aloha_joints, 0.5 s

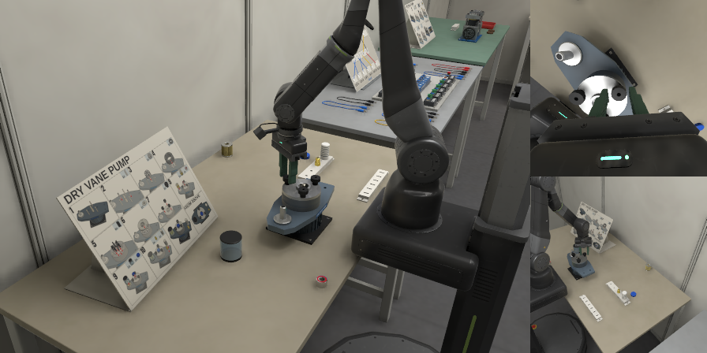R joints -19 27 115 0 37 -39, 394 50 149, 0 0 -100, 85 -53 0, 37. Torso joints 525. Base. Camera -133 1116 799, 43 -76 -48, -87 -50 1
[-0.340, 0.479, 2.013, 0.001, 0.652, -0.675, 0.34, 0.525, 0.000, 0.000, 0.000]

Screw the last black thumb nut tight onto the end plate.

[-0.341, 0.479, 2.013, -0.003, 0.655, -1.094, 0.14, 0.525, 0.000, 0.000, 0.000]
